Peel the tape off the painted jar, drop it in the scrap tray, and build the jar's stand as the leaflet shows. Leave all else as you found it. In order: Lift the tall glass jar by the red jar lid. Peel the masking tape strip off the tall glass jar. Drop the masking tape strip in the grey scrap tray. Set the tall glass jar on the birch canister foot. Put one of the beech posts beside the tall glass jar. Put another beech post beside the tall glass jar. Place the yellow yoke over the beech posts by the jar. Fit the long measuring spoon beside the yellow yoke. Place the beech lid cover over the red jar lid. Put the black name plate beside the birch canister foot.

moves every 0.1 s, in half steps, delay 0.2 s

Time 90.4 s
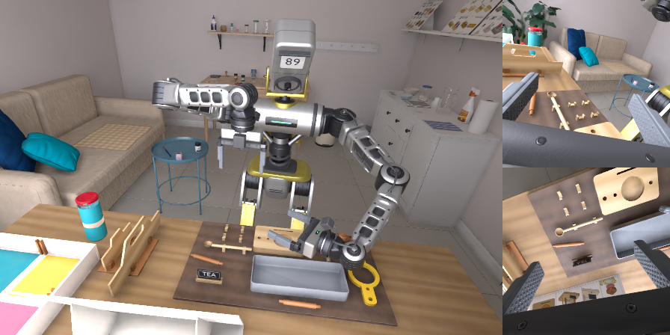C529 R498603432500600500598500480110e438559470 L527636413418500557557500582110e614609434

R453510504501562496500
R442512504501574496500 L499500499
R444512505501574496500
R446512505503574497500e464502540
R445512504503574497500
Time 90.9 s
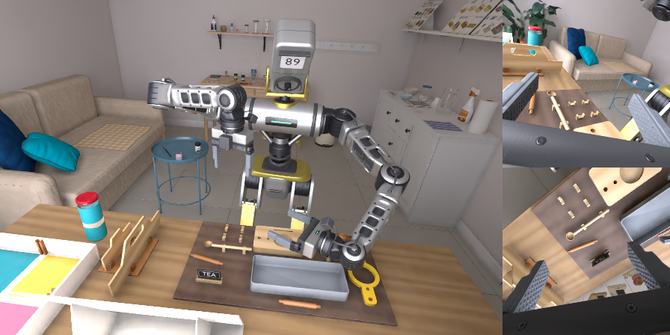C529 R490605433503600501585498447096e432561475 L527636413418500557557500582110e614609434

R445510504503574497500
R445510504500574497500
R445512504501574499500
R445512504503574497500
R445512504503574497500e476508538
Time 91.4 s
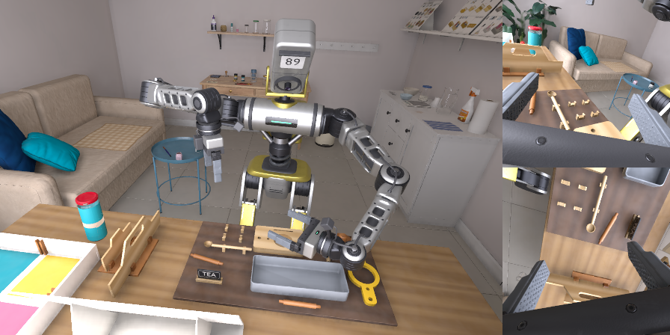C529 R475608434506600499531498405096e422563485 L527636413418500557557500582110e614609434

R445512504503572497500e479506538
R445512504503572497500e480508536
R445510504503574497500e482510535
R445510504504574496500e483512533
R445512504506574497500e486512530
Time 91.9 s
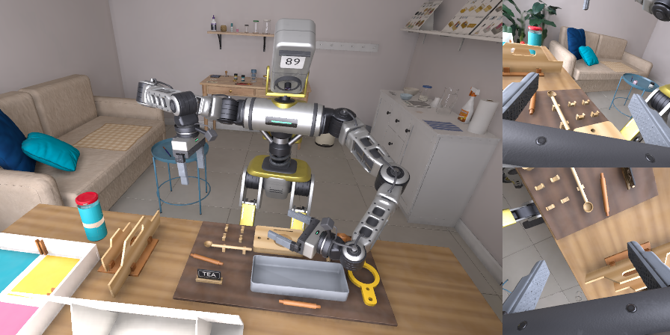C529 R461611435508600497463500407096e416566495 L527636413418500557557500582110e614609434

R443512503506574497500e487512529
R445512504504574498500e489512527
R444512505504574498500e490512526
R444512505503574497500e491512524
R445512504504572496500e491512524
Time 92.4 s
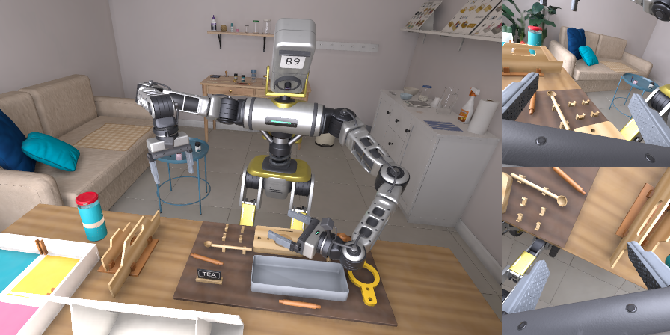C529 R446614436508600496412506452096e412569504 L527636413418500557557500582110e614609434

R445512504506572497500e494510519
R444512505504574498500e495508517
R442510504504574498500
R443510503504574498500
R445514504506574497500
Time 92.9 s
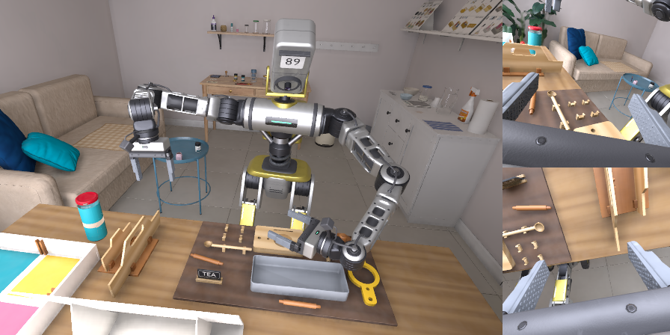C529 R431617437508600495402509519096e410572510 L527636413418500557557500582110e614609434

R445512504506572497500
R444510505504572498500
R444512505504574498500
R444512505504574498500
R442512504504574498500
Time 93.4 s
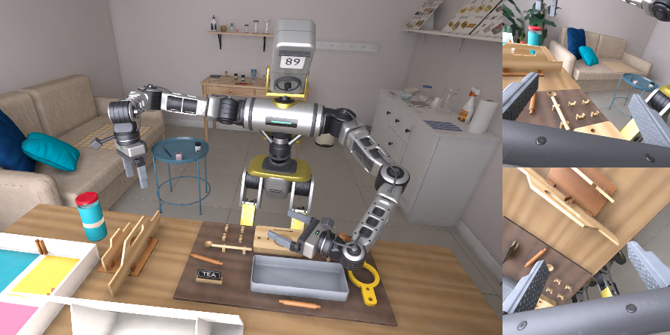C529 R415620438506600494437509577096e409574513 L527636413418500557557500582110e614609434

R444512505504574498500e500496500
R445512504504574498500
R445510504504572501500
R444512505504572501500
R444512505503574500500
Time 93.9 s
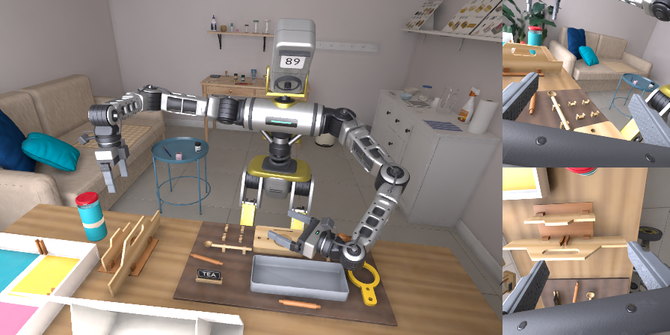C529 R400623440505600494501506600096e409575514 L527636413418500557557500582110e614609434

R444512505503574500500
R444512505504574501500
R444510505504574501500
R444512505504574501500
R444514505503574500500e507494469
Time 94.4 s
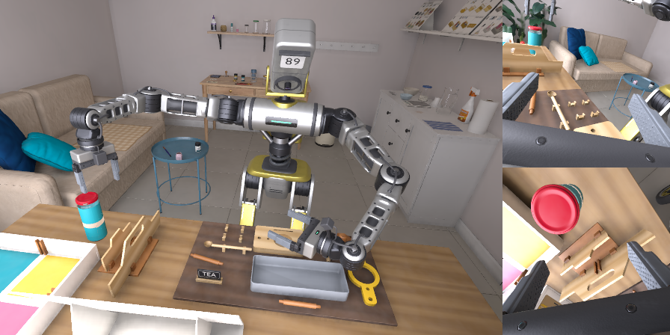C529 R385627441501600497565502576096e409575511 L527636413418500557557500582110e614609434

R448518504503568500500
R463528502501548501500
R482540502501524501500
R493528502
hold
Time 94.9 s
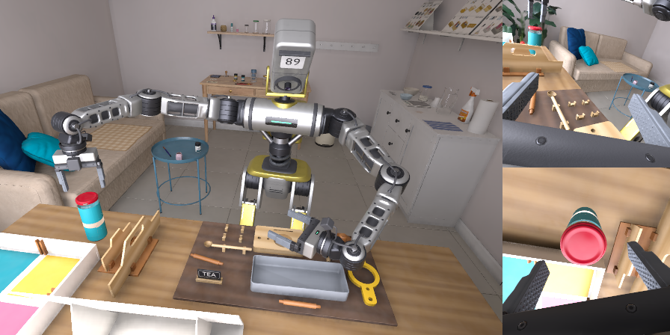C529 R371632442500600499597500525096e411576503 L527636413418500557557500582110e614609434

R500500500500500500500
hold
hold
R503530500
R504558498
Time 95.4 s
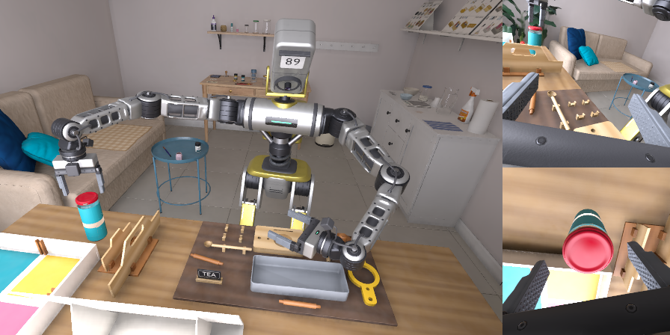C529 R370635442500600500598500521096e411577502 L527636413418500557557500582110e614609434

R501572499
R501568499
R501556499
R500540500
R500522500
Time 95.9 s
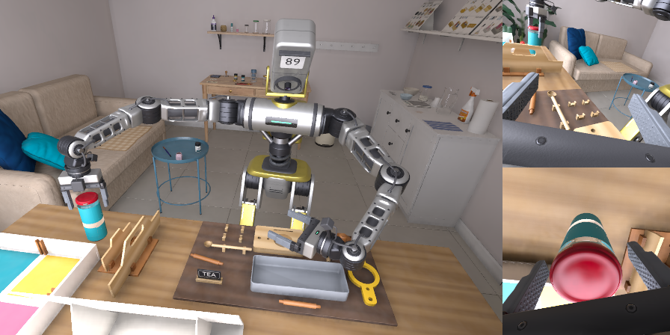C529 R371651442500600500598500521096e411582501 L527636413418500557557500582110e614609434

hold
hold
hold
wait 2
R500500500500500500460
R500500500500500500460
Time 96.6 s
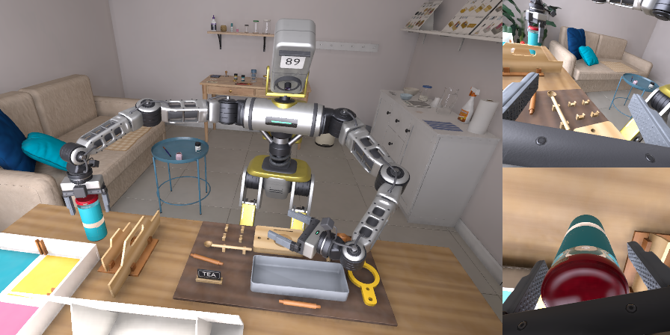C529 R371655442500600500598500521096e411584500 L527636413418500557557500582110e614609434

R500500500500500500460
R500500500500500500490
R500500500500500500490
R500500500500500500490
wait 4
R503464500500494500500
R511430499500484500500
R529420494499460499500
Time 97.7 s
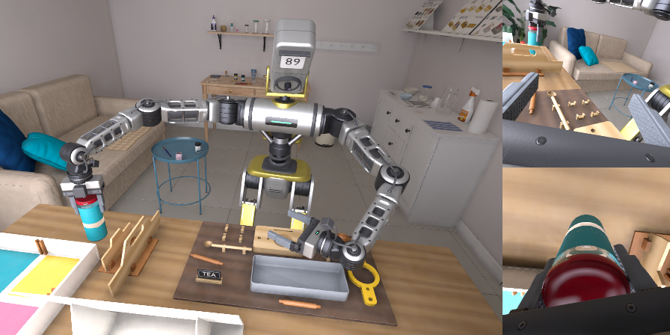C529 R371655442500600500598500521066e411584500 L527636413418500557557500582110e614609434

R546432491499438499500
R552440490497430500500
R553444489497428500500e498478520
R553446489500428500500
R556446489500428500500
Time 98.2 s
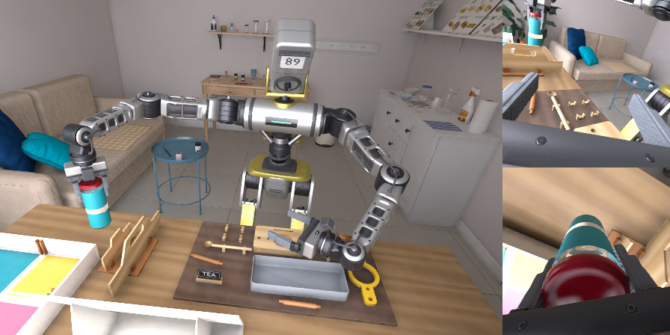C529 R380637441500600499581501559066e409578507 L527636413418500557557500582110e614609434

R555446490497428500500
R552446490497428500500
R552450490499428499500
R553454489499428499500
R553458489497428500500
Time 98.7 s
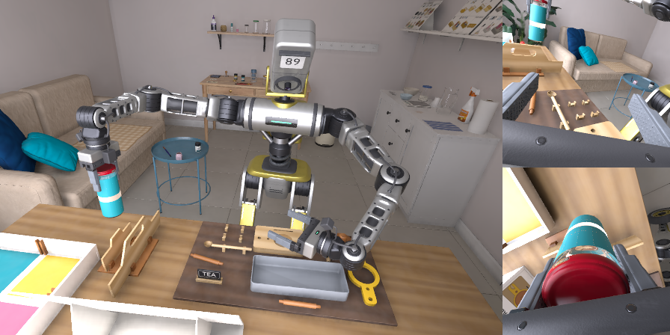C529 R394623438501600497526502597066e410574510 L527636413418500557557500582110e614609434

R555460490499428501500e505482494
R555462490499428501500e507480490
R552466490499428501500e507484490
R553470489497428500500e506486487
R553472489497428500500
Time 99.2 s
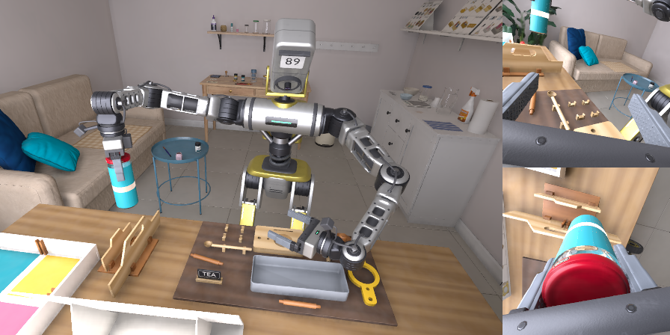C529 R408612435502600497460504592066e411570508 L527636413418500557557500582110e614609434

R553474492497428500500
R553476492499428501500
R552478490499428501500
R553480489497428500500
R553484489497428500500
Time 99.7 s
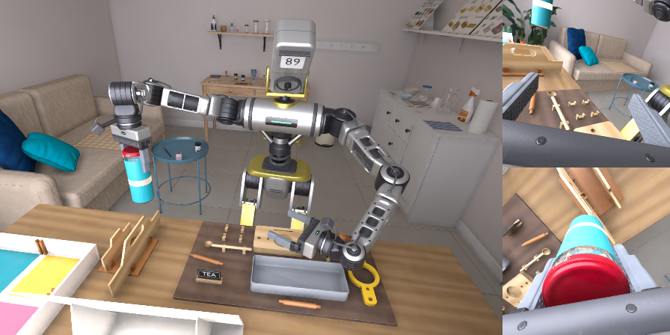C529 R423605433504600497411505546066e413567504 L527636413418500557557500582110e614609434

R552486490496428502500e511484483
R552488490497428503500
R551490492499432501500
R532494494500458500500
R510496498499484499500
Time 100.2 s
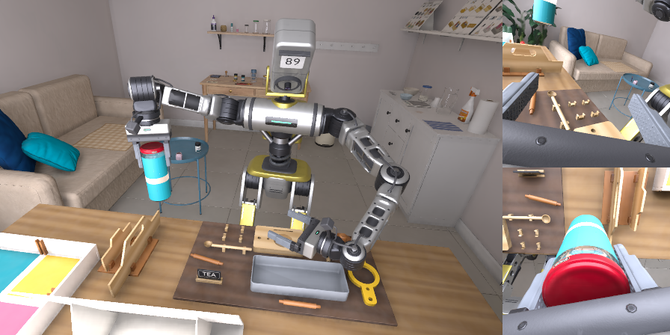C529 R437601430504600497402503480066e415564499 L527636413418500557557500582110e614609434

R500498500499498499500
hold
hold
R522498496499470501500
R545496492499440501500
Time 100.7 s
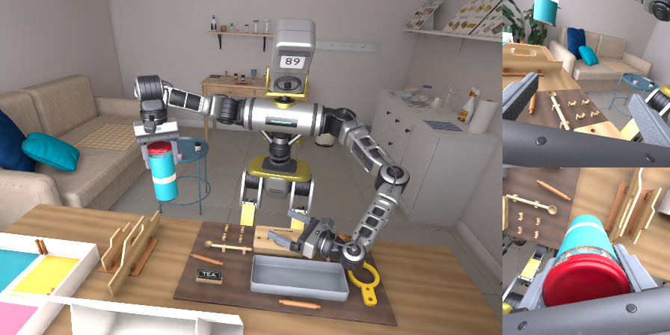C529 R441600429505600497408503462066e416563497 L527636413418500557557500582110e614609434

R555496490499428501500
R552498490499428501500
R552502490496428502500e516490477
R553502492496428502500
R553504492499428501500
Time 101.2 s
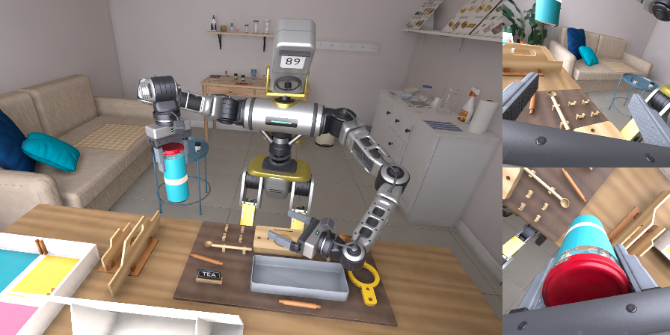C529 R451600428504600499436502423066e419563491 L527636413418500557557500582110e614609434

R552508490499428501500
R552512490499428501500
R552512490497428500500
R553514489497428500500
R552518490499428501500e523502469
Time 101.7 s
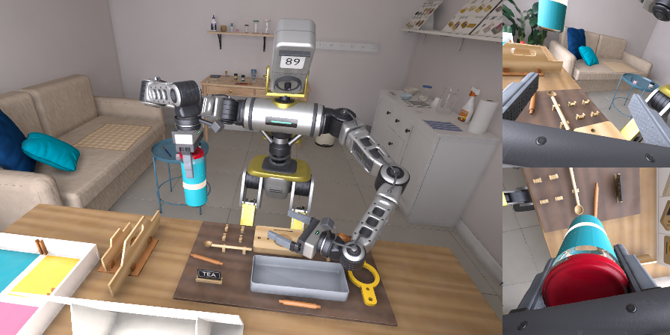C529 R465602425504600499499499400066e424562484 L527636413418500557557500582110e614609434

R552522490499428501500e525500469
R553524492499428501500
R552528490499426501500
R552530490499426501500
R552534490499428501500
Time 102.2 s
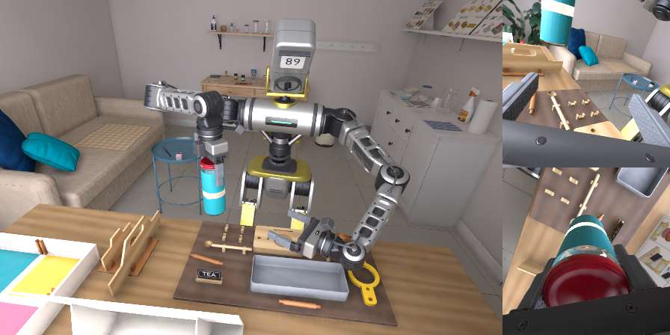C529 R480607423503600500562498421066e430564475 L527636413418500557557500582110e614609434

R552536490499428501500
R552538490499428501500
R552536490499428501500
R553536489499428501500e540512468
R552536490499428501500
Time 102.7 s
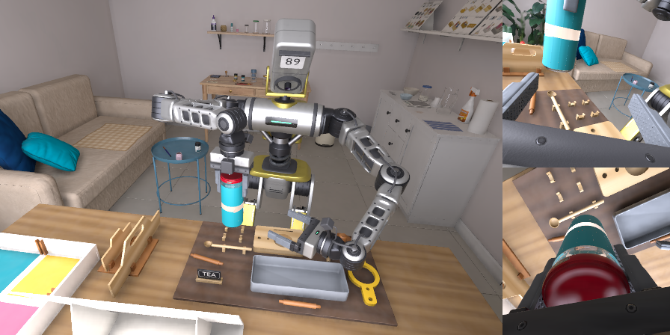C529 R494617420502600501598499478066e438569466 L527636413418500557557500582110e614609434

R546534491499434501500
R539528492499446501500
R522516496500468500500
R508504500
R500498500
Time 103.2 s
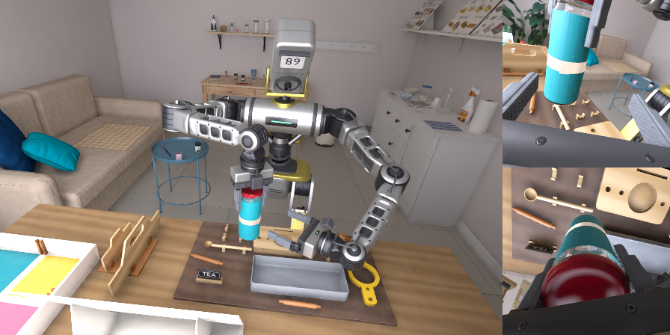C529 R507626417500600500592500539066e447574459 L527636413418500557557500582110e614609434

hold
R500498500499500501500
hold
L492500506500504500464
L477500514500510500500
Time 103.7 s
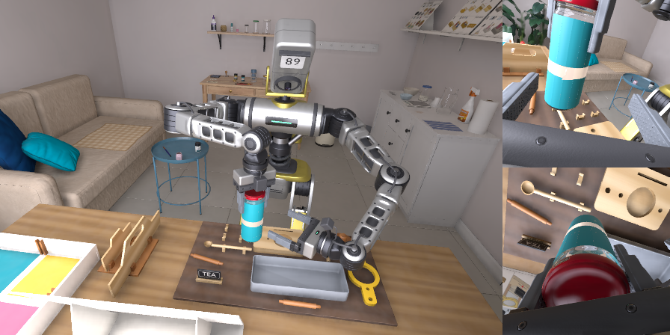C529 R508627417500600500590500543066e448574458 L527636413418500557557500582110e614609434

L467500519500512500500
L467498519500510500500
L474498517500508500500
L479500514
L489500509
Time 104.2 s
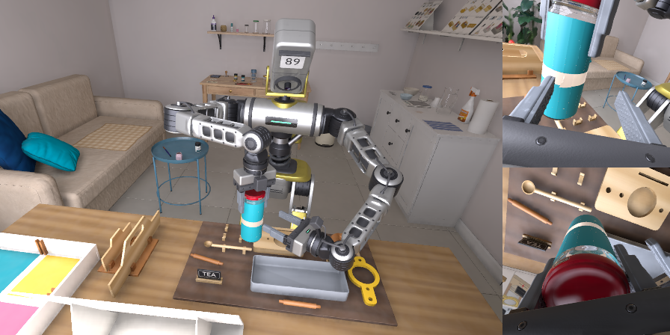C529 R508627417500600500590500543066e448574458 L522636416422500563563500578074e608610432

L496500504
hold
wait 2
L499500501499500501460
L500500500499500501460
L500500500500500500460
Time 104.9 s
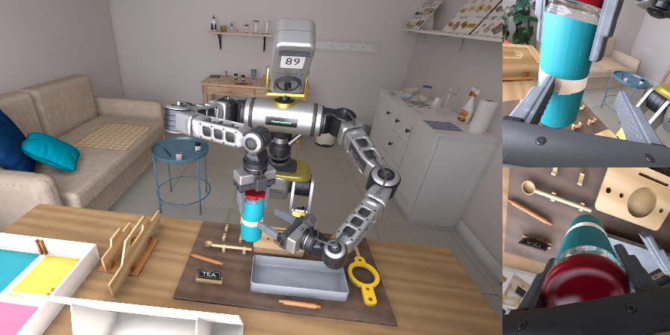C529 R508627417500600500590500543066e448574458 L519636418423500564564500577074e607610432

L499500501500502500460
L499500501500502500466
L500500500
hold
hold
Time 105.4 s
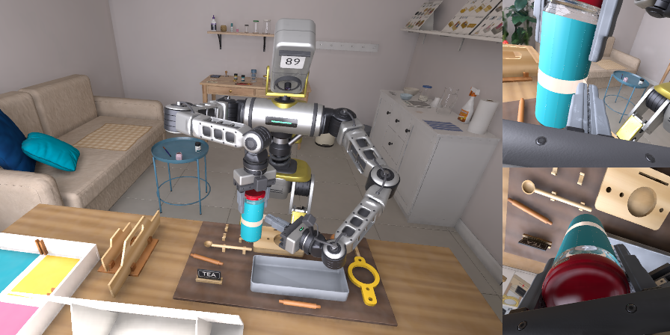C529 R508627417500600500590500543066e448574458 L519636418424500565565500576001e606610432

R499498501 L503500508500494500500
R497500500 L506500517500490500500
R496498499500502500500 L510500525500486500500
R497498497500504500500 L506500529500482500500
R497498497500508500500 L503498530500480500500
R494498497500512500500 L501500525500480500500
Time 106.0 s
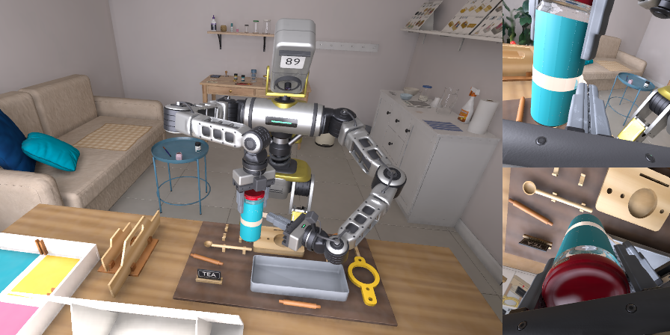C529 R507627417500600500590500543066e448574458 L520636421420500560560500580000e613610434

R488500495500526500500 L502500518500482500500e540494518
R488500495500538500500 L501500514500484500500
R488498495500550500500 L502500510499484501500
R485498492500560500500 L506500508499486501500
R485498492500568500500 L506500505500488500500
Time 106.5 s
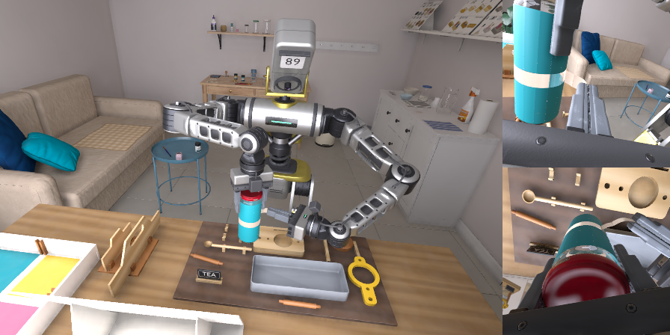C529 R505627417500600500597500525066e447574459 L520636427411500545545500589000e626610439

R485500492500572500500 L504500504500488500500
R481500491500574500500 L504500504500490500500
R483498492500576500500e493486507 L503500503500490500500
R484498494500576500500 L503500503499490501500
R484498494500576500500 L507500504499490501500
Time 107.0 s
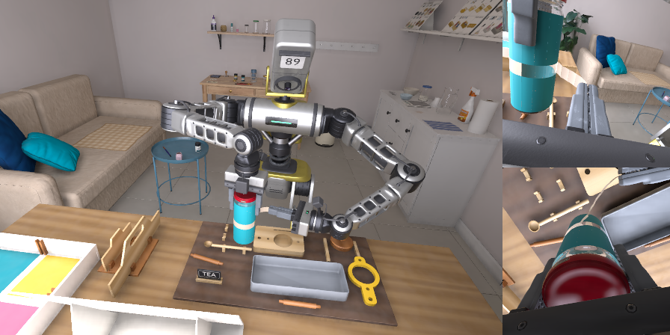C529 R501627414500600500593500463066e445573460 L521636429406500533533500594000e632610444

R488498495500576500500 L509500505500492500500
R490498493500576500500 L509498505500492500500
R490498493500576500500 L510500507499494501500
R488498495500576500500 L512500505499494501500
R490498496499578499500 L509500505500494500500
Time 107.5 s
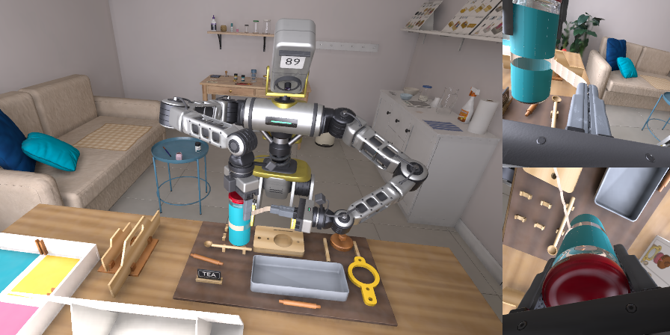C529 R498627413500600500546501411066e444571461 L522636430403500525525500597000e636611447

R488498495499578499500 L509500505500494500500
R490498496500576500500 L510500507499494501500
R490498496500576500500e500488503 L512500505
R488500495500576500500e499486504 L512500505500498500500
R488498495501576499500 L509498505500498500500
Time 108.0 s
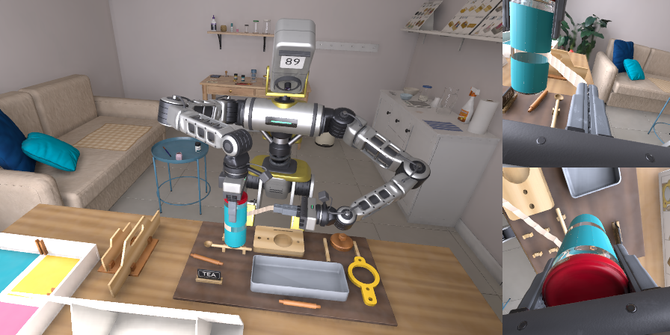C529 R495627411500600500477500403066e443570462 L525636431402500519519500598000e640611451

R488498495500576500500 L509500505
R488498495499576501500 L510500504499498501500
R490500496500576500500 L510500504
R488500495500576500500 L509498505
R488498495500576500500 L510498507
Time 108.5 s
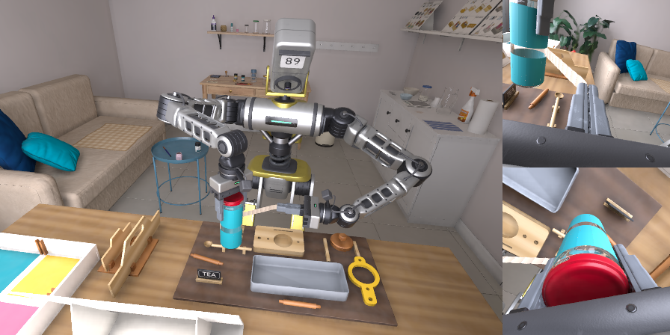C529 R492627410500600500419500442066e443567463 L528636432401500517517500599000e642610453

R488498495499578499500 L512498505
R488498495497578500500e500484506 L510500504
R488500495499576501500 L510500507
R491500495500576500500 L510500507
R490498496500576500500 L510498504
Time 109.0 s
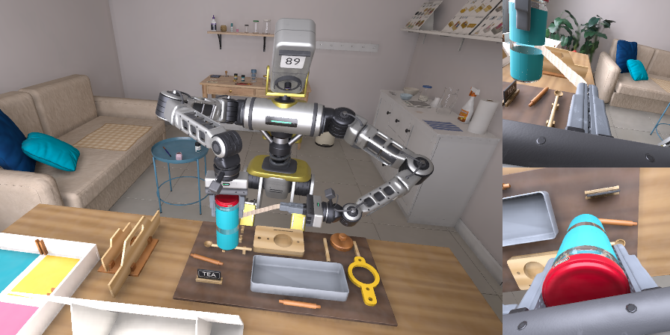C529 R489627409501600500401501510066e442566464 L530636434401500517517500599000e644610455

R487498496500576500500 L510498504
R487498496499576501500 L510500507
R487498494499576501500 L510502507
R490498493500576500500 L512500505
R491498495501576499500 L510500504
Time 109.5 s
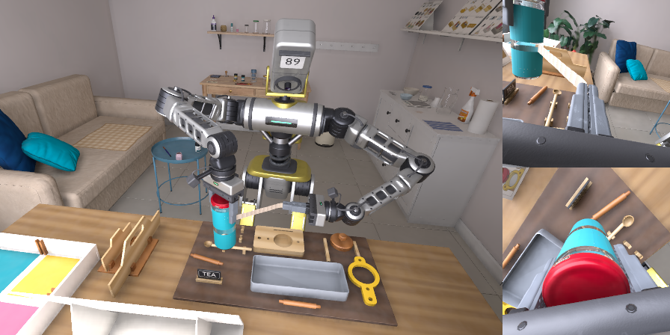C529 R486627408500600500431500573066e442563465 L533636435401500517517501599000e646609457

R490500496500572500500 L510500507
R486498495499546501500 L513500506
R484498494 L516500506
R477498490 L519500509
R471498487 L523502513
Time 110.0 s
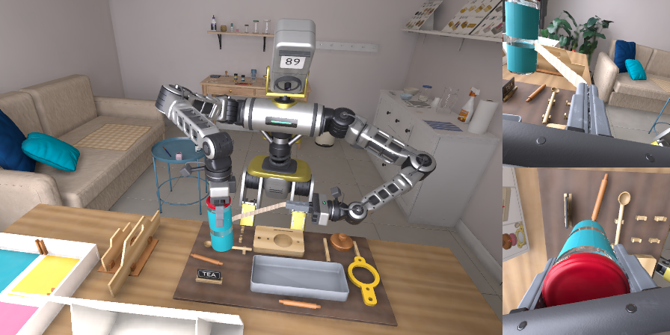C529 R483627406500600500486500599066e443562465 L536636436401500517517501599000e648608459

R471500487 L526500513
R474500487 L525500512
R485500492500500500500 L516500506
hold
R500498500
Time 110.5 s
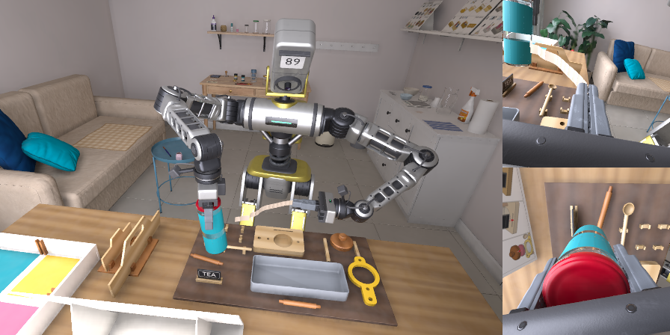C529 R476627403500600500487500599065e441563465 L542636439401500517517501599000e652605463

hold
L501498496496502499500
L512484478477510493500
L522470458455518487500
L527464444441522482500e493458475
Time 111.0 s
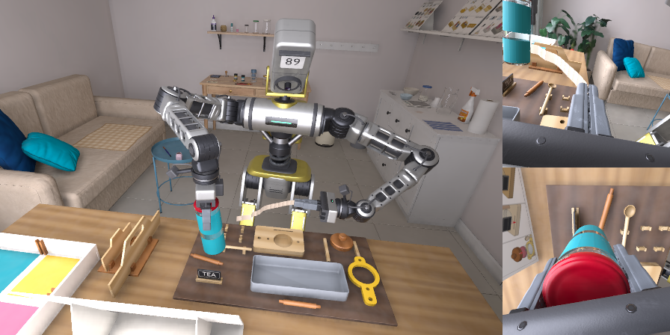C529 R476627403500600500487500599065e441563465 L543636439402501518518503598000e652605464

L527462441437526480500
L528460439437526480500
L530460438438526479500
L529460435437526480500
L531460433437526480500
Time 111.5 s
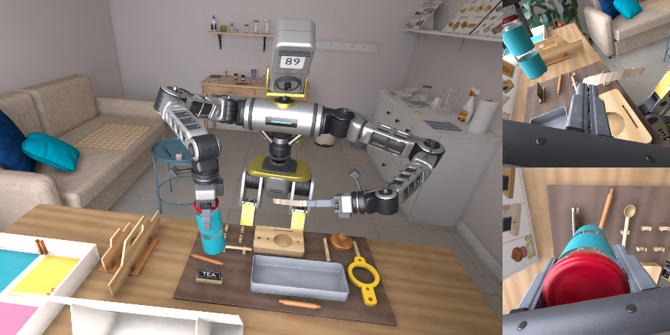C529 R476627402500600500487500599065e441563465 L550626423410532530543548577000e650596458

L531460433437524480500
L529460432437524480500
L529460432437526480500e476464476
L528460434441526482500e479460481
Re503494500 L526464442450520484500e484470485
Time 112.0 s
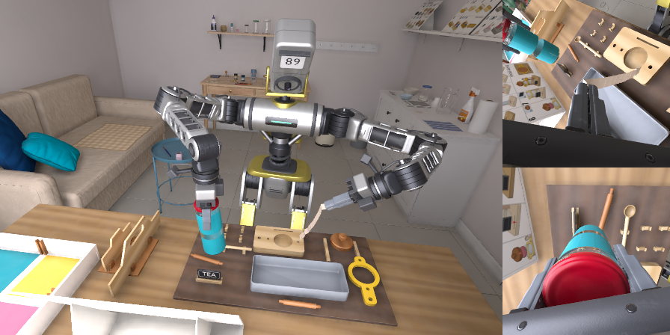C529 R476627403500600500487500599065e441563465 L559615405426564521567569527000e645588450

L519472455460514488500
L510484474477508493500
hold
hold
hold
